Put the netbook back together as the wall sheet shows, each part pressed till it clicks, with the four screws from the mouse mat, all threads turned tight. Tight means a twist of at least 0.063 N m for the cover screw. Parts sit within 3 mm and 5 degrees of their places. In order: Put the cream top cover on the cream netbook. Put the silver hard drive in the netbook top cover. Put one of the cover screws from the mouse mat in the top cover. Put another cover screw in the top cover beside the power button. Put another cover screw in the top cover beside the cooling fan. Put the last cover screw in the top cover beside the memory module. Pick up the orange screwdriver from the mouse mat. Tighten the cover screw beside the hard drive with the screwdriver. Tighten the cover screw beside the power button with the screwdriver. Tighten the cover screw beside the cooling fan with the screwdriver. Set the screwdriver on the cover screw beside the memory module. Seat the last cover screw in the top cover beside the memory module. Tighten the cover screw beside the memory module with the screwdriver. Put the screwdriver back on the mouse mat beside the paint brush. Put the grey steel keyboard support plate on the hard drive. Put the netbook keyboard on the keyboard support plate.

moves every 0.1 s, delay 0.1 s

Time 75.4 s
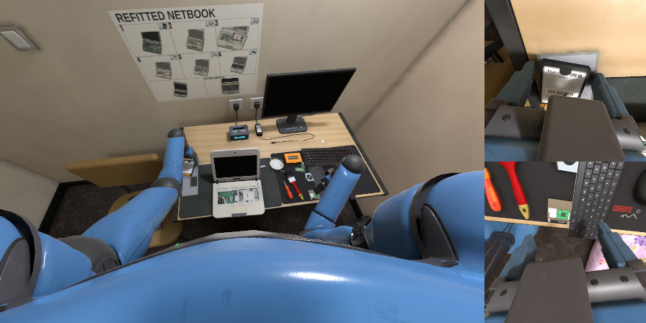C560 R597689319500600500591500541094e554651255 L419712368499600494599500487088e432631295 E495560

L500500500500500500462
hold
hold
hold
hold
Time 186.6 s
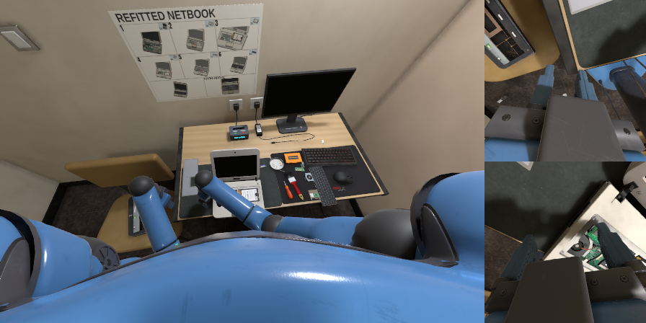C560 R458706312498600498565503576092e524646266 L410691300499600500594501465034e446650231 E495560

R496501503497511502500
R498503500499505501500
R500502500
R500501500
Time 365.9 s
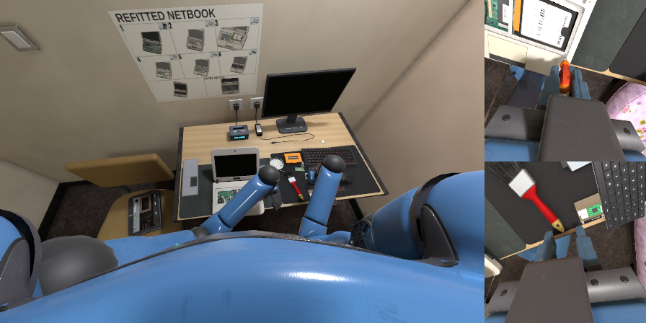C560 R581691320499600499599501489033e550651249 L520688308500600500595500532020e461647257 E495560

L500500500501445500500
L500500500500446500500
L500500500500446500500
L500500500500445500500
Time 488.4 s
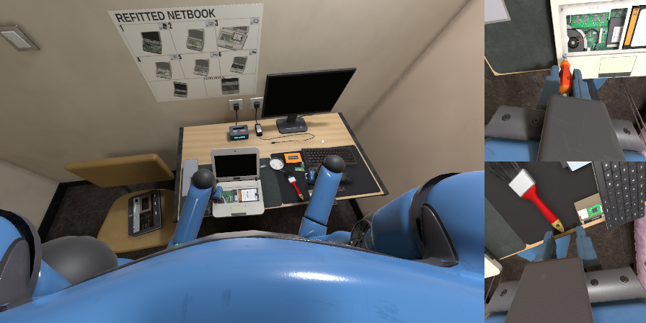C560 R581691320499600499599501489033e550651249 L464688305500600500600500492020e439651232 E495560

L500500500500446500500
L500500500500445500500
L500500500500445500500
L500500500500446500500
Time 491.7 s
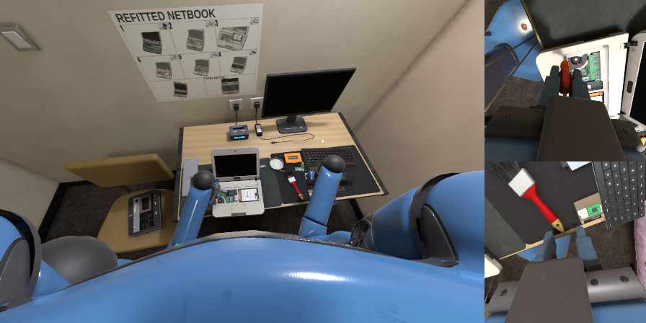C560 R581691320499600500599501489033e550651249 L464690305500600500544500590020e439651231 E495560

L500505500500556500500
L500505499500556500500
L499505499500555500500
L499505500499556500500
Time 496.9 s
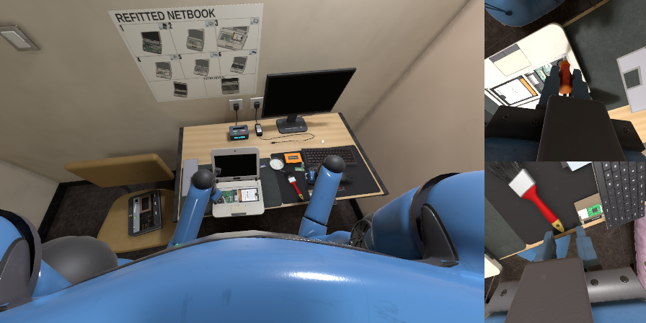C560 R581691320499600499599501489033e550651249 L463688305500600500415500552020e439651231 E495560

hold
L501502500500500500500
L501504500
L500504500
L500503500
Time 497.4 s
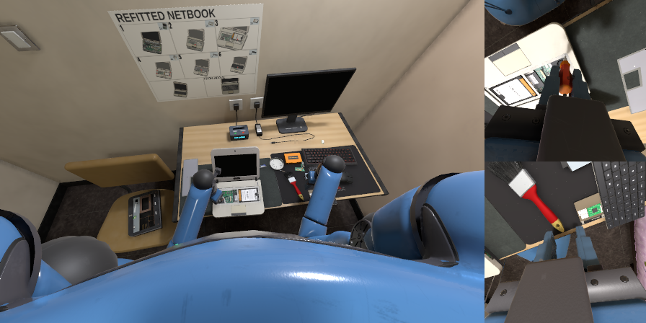C560 R581691320499600499599501489033e550651249 L464689305500600500414500552020e439651231 E495560

L500502500
hold
hold
L500503499
L500504499500503500500
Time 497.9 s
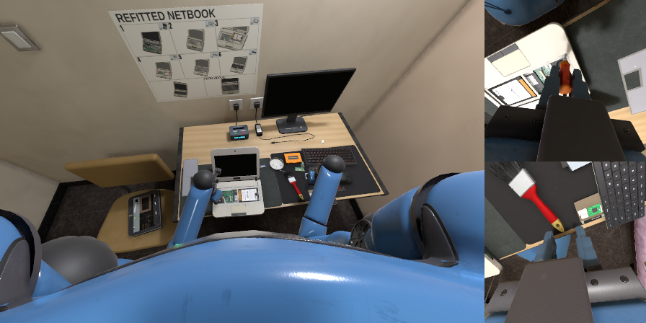C560 R581691320499600499599501489033e550651249 L464690305500600500414500552020e439651232 E495560

L500504500500523500500
L500505500500544500500
L500505500499553500500
L499504500499555500500
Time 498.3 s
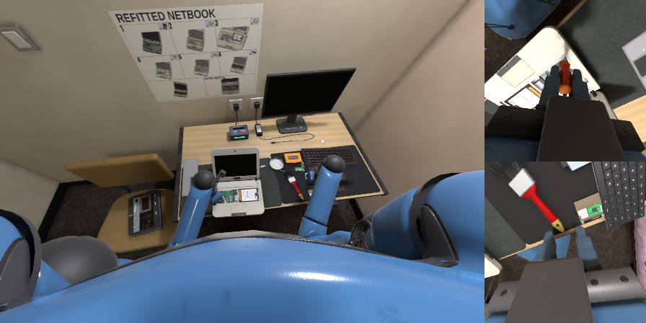C560 R581691320499600500599501489033e550651249 L464690305499600500436499577020e439651232 E495560

L499504500499555500500
L499504500500555500500
L499504499500556500500
L499504499500556500500
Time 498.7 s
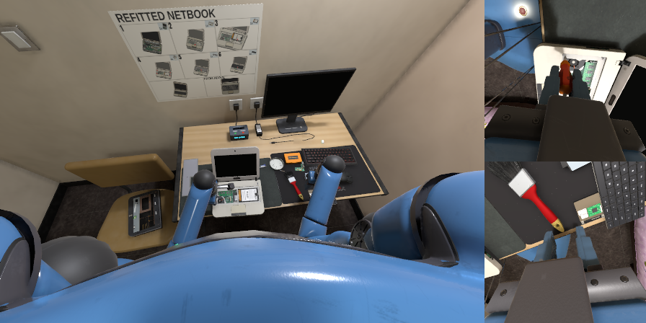C560 R581691320499600499599501489033e550651249 L464690305500600500514500599020e439651232 E495560

L499504500499556500500
L499504500499555500500
L499504500500555500500
L499504500500556500500
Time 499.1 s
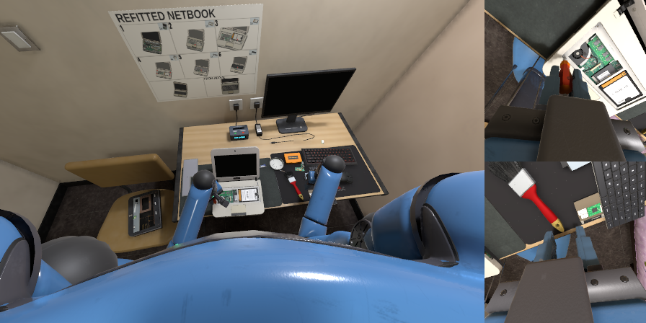C560 R581691320499600500599501489033e550651249 L464690305500600500583500556020e439651232 E495560

L500504500500556501500
L500504500500555501500
L499504500500555500500
L499504500499556500500
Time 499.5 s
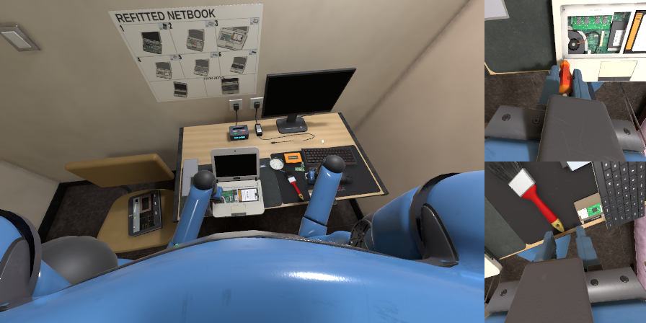C560 R581691320499600500599501489033e550651249 L464690305500600500597500476020e439651232 E495560

L499504500500556500500
L499504500500555500500
L499504500500555500500
L499504500500556501500
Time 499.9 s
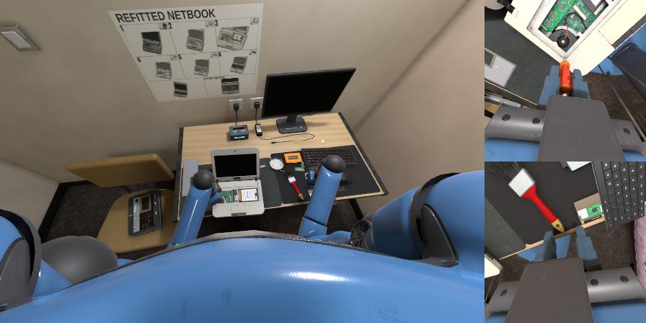C560 R581691320499600500599501489033e550651249 L464690305500600500547500412020e439651232 E495560

L500504500500556501500
L500504500500555500500
L499504500500555500500
L499504500500556499500
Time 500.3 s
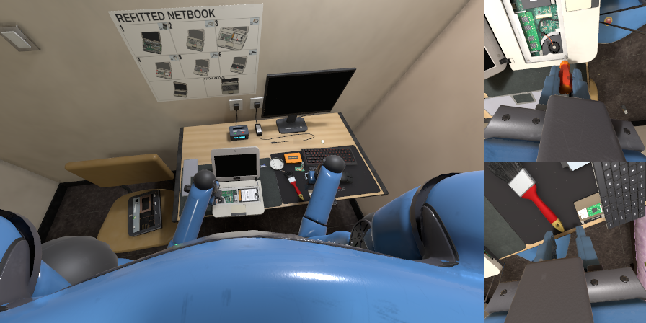C560 R581691320499600500599501489033e550651249 L464690305499600500466499406020e439651232 E495560

L500504500500556500500
L500504500500555500500
L500504500500555500500
L500503500500552499500
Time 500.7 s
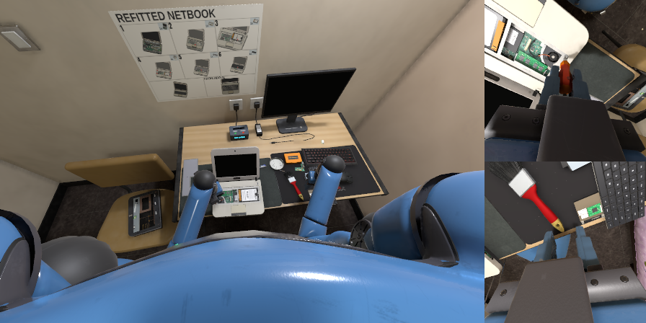C560 R581691320499600500599501489033e550651249 L464690305499600500407499462020e439651232 E495560

L500498500500533499500
L500494500500508500500
L500494500500479500500
L500497500500456500500
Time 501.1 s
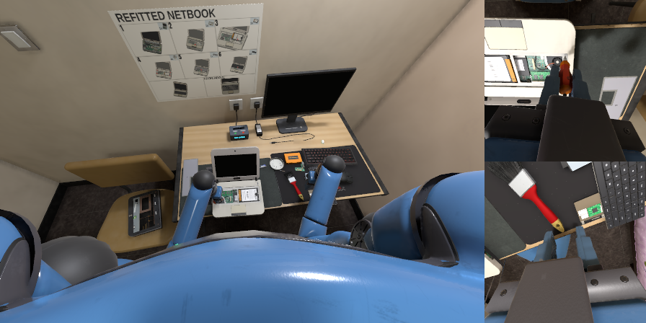C560 R581691320499600499599501489033e550651249 L464689305499600500400499509020e439651231 E495560

L500499500500447500500
L500499500500446500500
L500500500500446500500
L500500500500446500500
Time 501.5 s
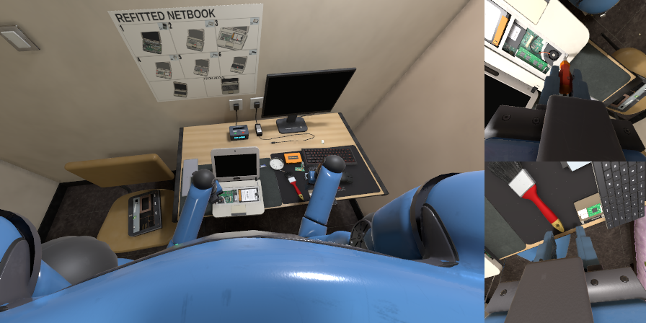C560 R581691320499600499599501489033e550651249 L464688305500600500420500439020e439651232 E495560

L500500500500445500500
L500500500500445500500
L500500500500445500500
L500500500500446500500
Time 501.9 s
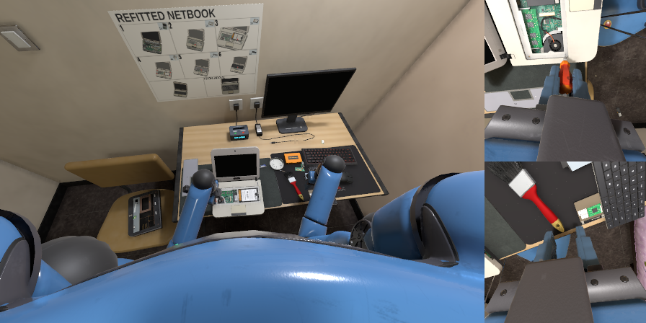C560 R581691320499600499599501489033e550651249 L464688305500600500492500400020e439651232 E495560

L500500500500446500500
L500500499500445500500
L500500499500445500500
L500499500500446500500
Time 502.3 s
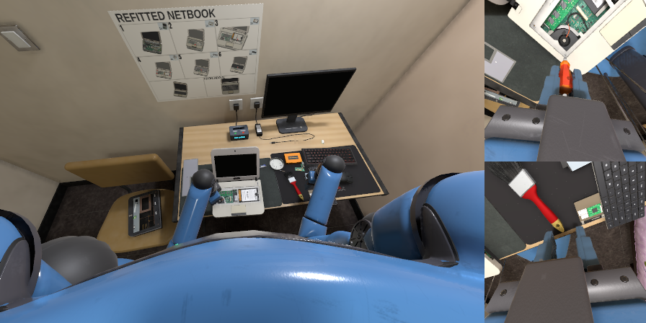C560 R581691320499600499599501489033e550651249 L464688305500600500568500427020e439651231 E495560

L500499500500446500500
L500500500500445500500
L500500500500445500500
L500500500500446500500
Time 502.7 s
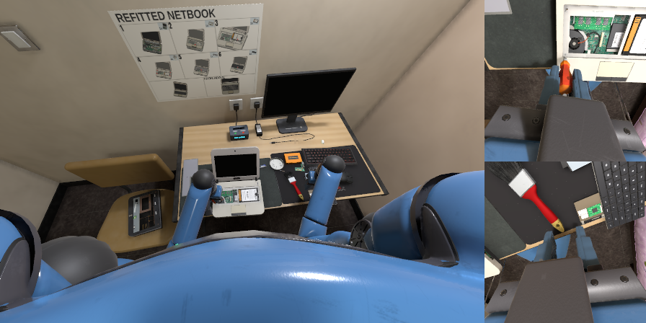C560 R581691320499600499599501489033e550651249 L464688305500600500600500502020e439651232 E495560

L500500500500446500500
L500500500500445500500
L500500500500445500500
L500500500500446500500
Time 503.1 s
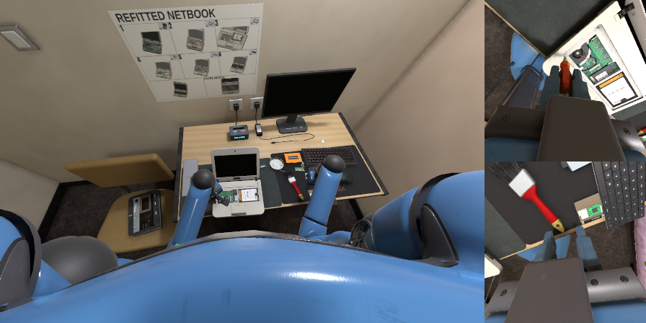C560 R581691320499600499599501489033e550651249 L464688305500600500566500576020e439651232 E495560

L500500500500445501500
L500500500500445501500
L500499500501445500500
L500499500501446500500
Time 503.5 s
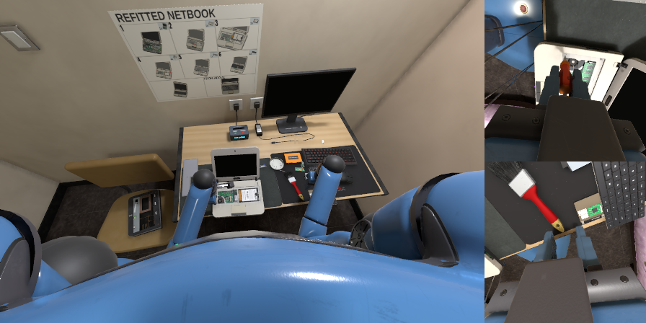C560 R581691320499600499599501489033e550651249 L464689305499600499488500599020e439651232 E495560

L500500499500446500500
L500500500500449500500
L500500500500468500500
hold
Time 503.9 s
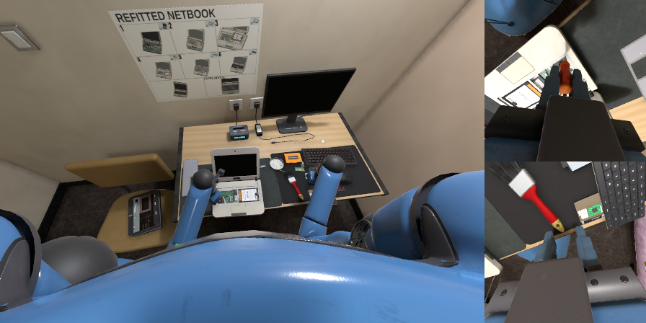C560 R581691320499600499599501489033e550651249 L464689305500600500419500559020e439651232 E495560

hold
L500500500500500500500
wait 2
L500501500
L500502500
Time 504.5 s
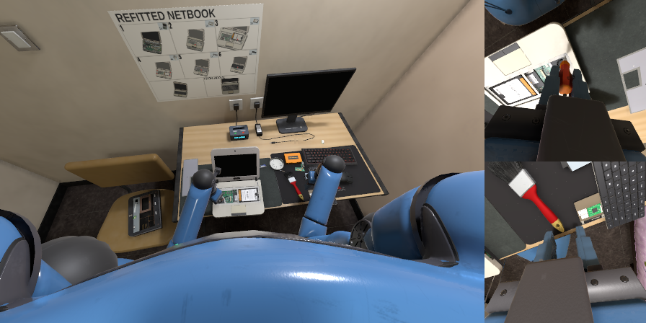C560 R581691320499600499599501489033e550651249 L464689305500600500414500551020e439651232 E495560

L499503499
L499504499
hold
L500501500
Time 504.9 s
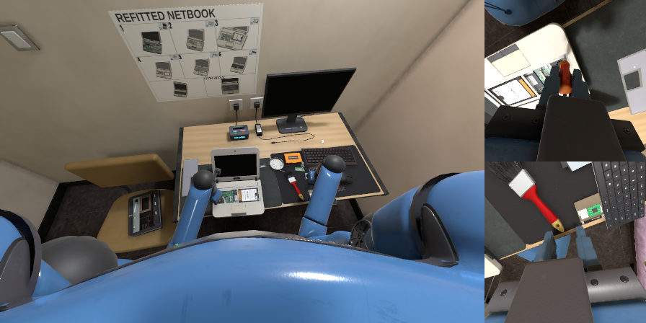C560 R581691320499600499599501489033e550651249 L463690305500600500414500552020e439651231 E495560

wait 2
L500502500
L500503500500503500500
L500504500500523500500
L500504500500544500500
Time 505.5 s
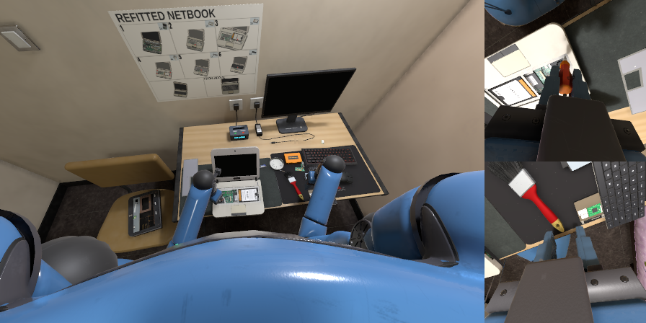C560 R581691320499600499599501489033e550651249 L463690305500600500415500553020e439651231 E495560

L500504500500553500500
L500504500500555500500
L500504500499556500500
L500504500499556500500
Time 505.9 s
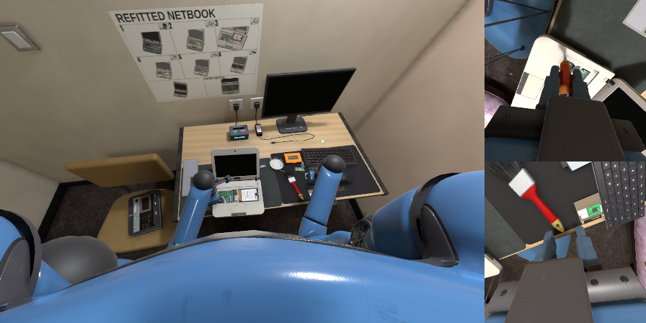C560 R581691320499600499599501489033e550651249 L464690305500600500473500596020e439651231 E495560

L500504499500555500500
L500504499500555500500
L499504500499556500500
L499504500499556500500
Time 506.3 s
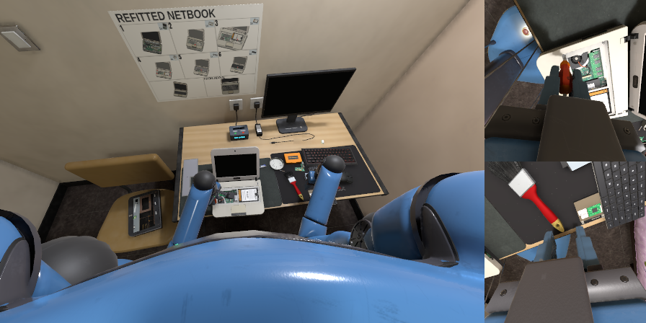C560 R581691320499600499599501489033e550651249 L464690305499600501553500585020e439651231 E495560

L499504500499555500500
L500504500499555500500
L499504500500556500500
L499504499500556500500
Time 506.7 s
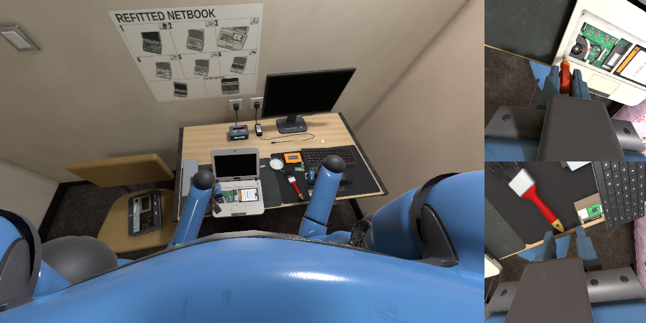C560 R581691320499600500599501489033e550651249 L464690305500600500598500518020e439651232 E495560

L499504499500555500500
L500504500500555501500
L500504500499556501500
L499504500499556501500
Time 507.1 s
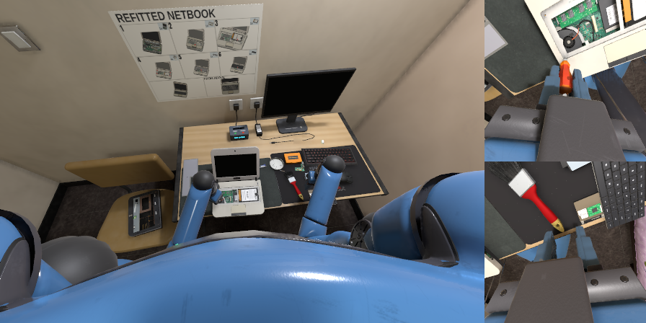C560 R581691320499600500599501489033e550651249 L464690305500600500579500439020e439651231 E495560

L499503500500555500500
L499503500500555500500
L499504500500556500500
L499503500500556500500
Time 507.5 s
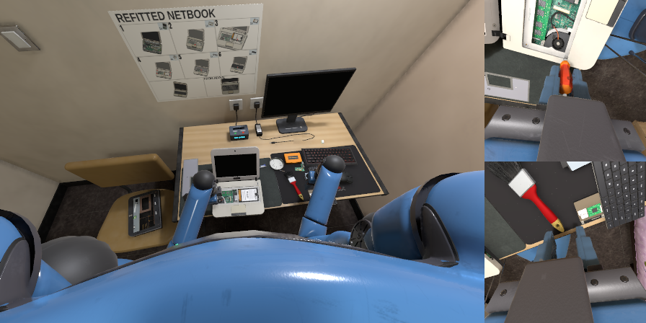C560 R581691320499600499599501489033e550651249 L464690305500600500507500400020e439651231 E495560

L500503500500555500500
L500503500500555500500
L500503500500556500500
L500503500500556500500
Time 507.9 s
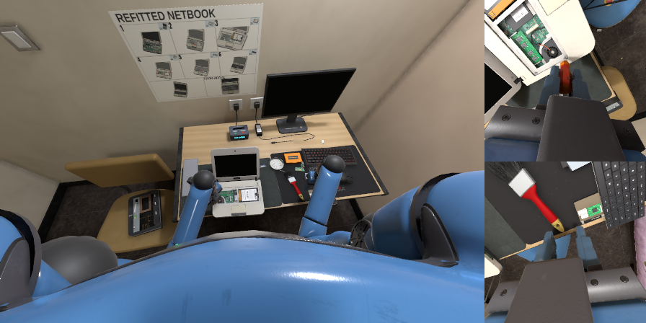C560 R581691320499600499599501489033e550651249 L464690305500600500431500428020e439651231 E495560

L500503500500555500500
L500502500500551500500
L500498500500532500500
L500493500500508500500
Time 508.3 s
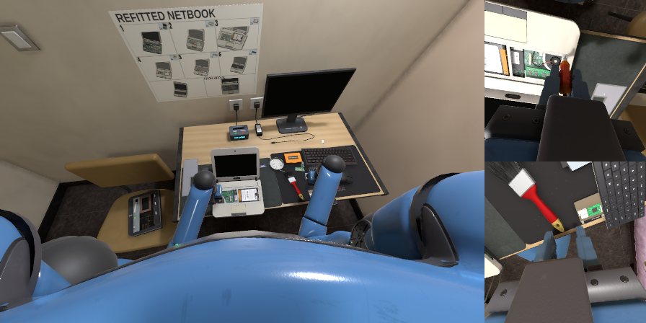C560 R581691320499600499599501489033e550651249 L464690305499600500400499501020e439651231 E495560

L500493500500480500500
L500497500500457500500
L500499500500447500500
L500500500500446500500
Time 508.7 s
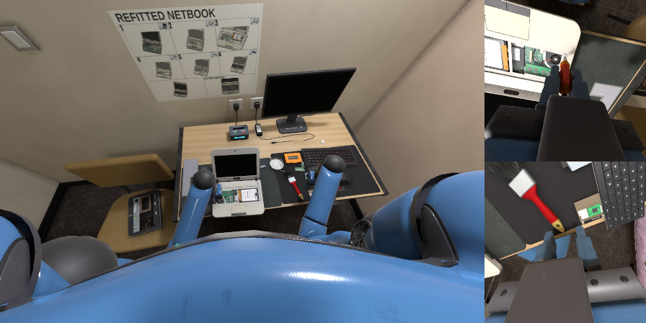C560 R581691320499600499599501489033e550651249 L464688305499600500403499477020e439651232 E495560

L500500500500446500500
L500500500500445500500
L500500500500445500500
L500500500500446500500
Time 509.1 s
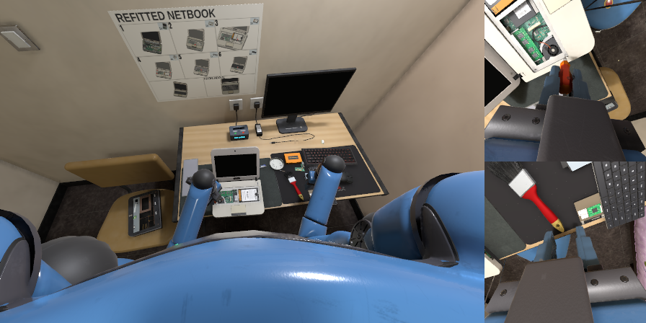C560 R581691320499600499599501489033e550651249 L464688305500600500452500412020e439651232 E495560

L500500500500446500500
L500500500500445501500
L500500500500445501500
L500499500501446500500
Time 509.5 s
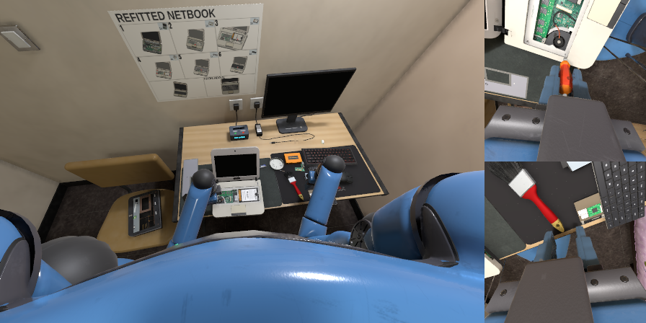C560 R581691320499600499599501489033e550651249 L464688305500600500533500406020e439651232 E495560

L500499500501446500500
L500500499500445500500
L500500500500445500500
L500500500500445500500
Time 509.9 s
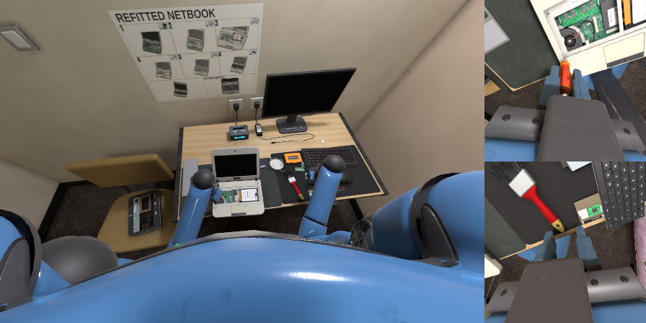C560 R581691320499600499599501489033e550651249 L464688305499600500592501461020e439651232 E495560

L500500500500446500500
L500500500500446500500
L500500500501445500500
L500500500501445500500
